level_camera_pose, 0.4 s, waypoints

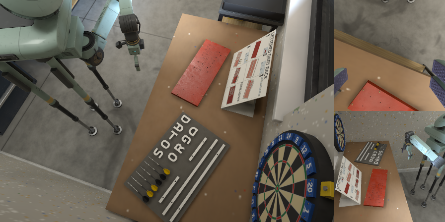R -176 856 634, 0 100 0, -9 0 100, 120. Base. Camera 1096, -3 93 37, 100 3 0
R456714409500600500491500600120 B500500500

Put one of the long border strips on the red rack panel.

R461719394500600500483500598080
